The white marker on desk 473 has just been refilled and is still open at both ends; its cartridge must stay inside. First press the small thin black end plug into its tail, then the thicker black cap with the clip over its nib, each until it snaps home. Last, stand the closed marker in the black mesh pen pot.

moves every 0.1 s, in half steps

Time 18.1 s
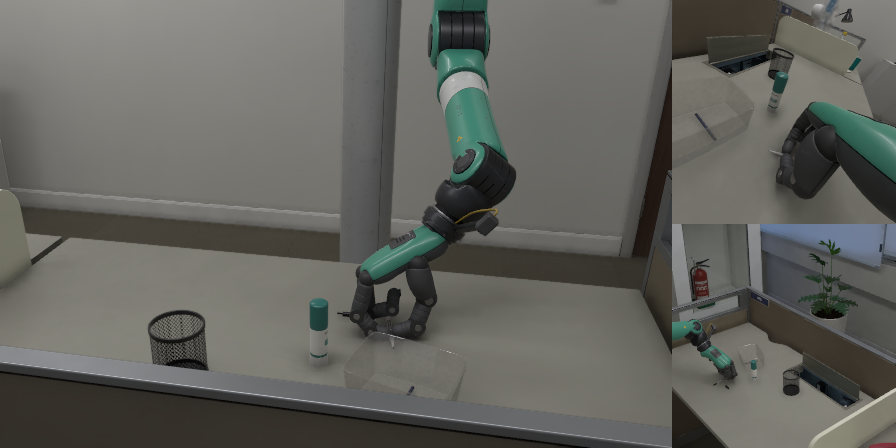C524 R520633449501598478400501503000t524548633i527568635m509555582

Rm500500501
R500492500
R500482500503498499500
R504472505504490500500t500503499i500497499m500500499
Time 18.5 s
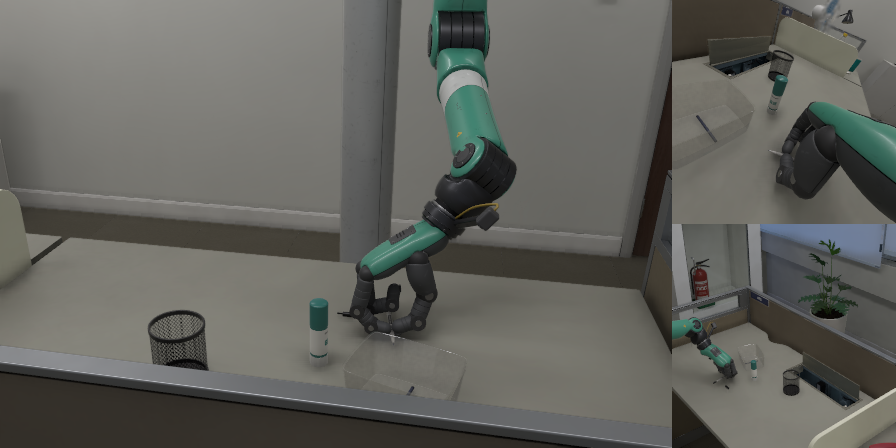C524 R520631449501598479400502501000t524548633i527568635m509555583

R510468511504482500500
R516476516504474500500
R521488519502468501500i501496498
R525498521500466500500t501504498i501496497m500501499
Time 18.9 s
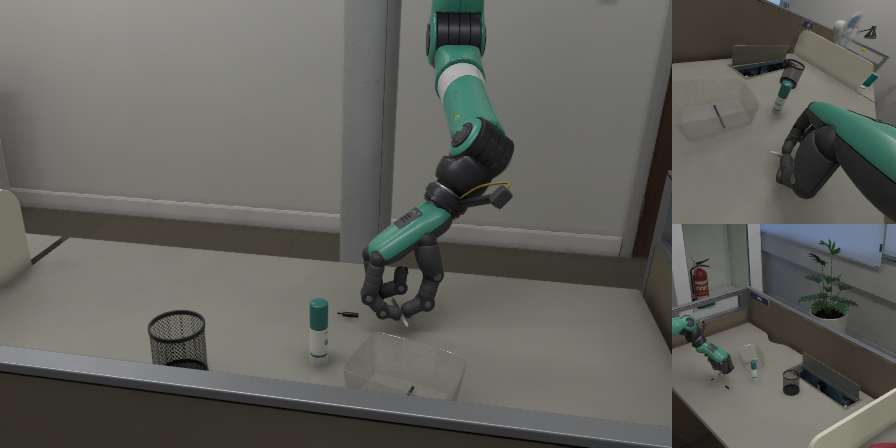C524 R525627453505598482402501481000t524548633i527568636m509555582

R525500521500466500500i501495497m500501498
R524500523500466500500m500501497
R524500523498466499500
R525502521499466497500t500505498
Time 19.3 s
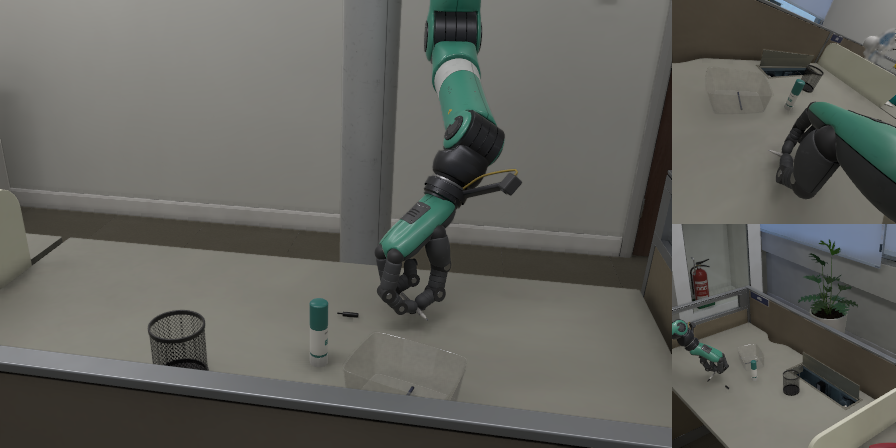C524 R530627458509598484410501456000t524548633i527568636m509556579

R523504520499466497500i501494496
R522508522498466499500
R524508523498466499500t501506497i502493496
R519512518497470498500i501494496m500500499
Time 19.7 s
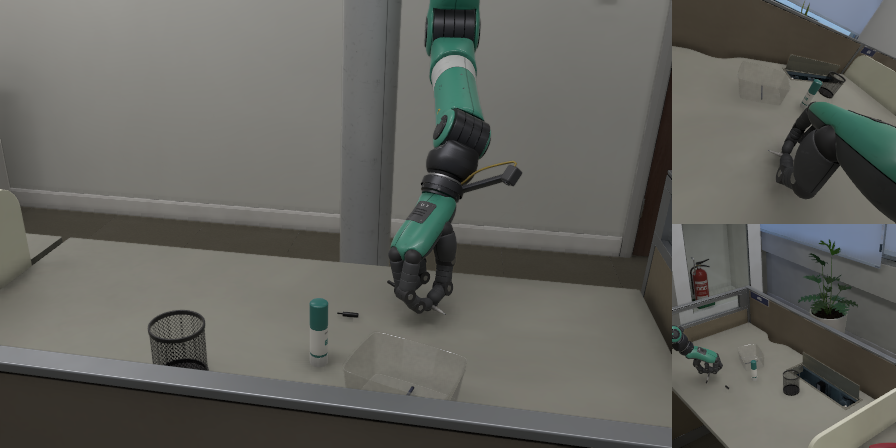C524 R536628463514598487425501434000t524548633i528568636m509556579

R513518513494478494500i501493496
R508522510495486492500i501494496
R502520504494492494500t500503498i501496497
R499512502492498493500t500502499i501497498m500500501
